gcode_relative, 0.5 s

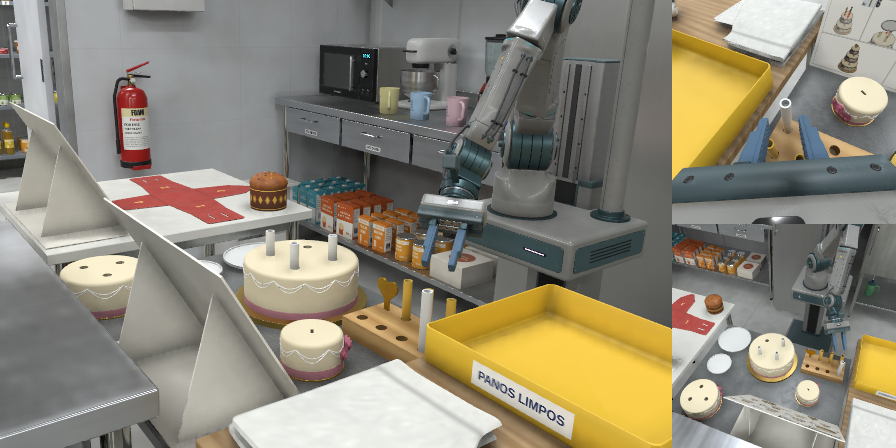R 586 249 175, 68 41 -61, 53 -85 1, 34. Base. Camera 1356 993 557, -57 -77 -29, -81 59 2

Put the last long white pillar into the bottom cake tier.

G91 G1 X21.5 Y11.1 Z-18.5
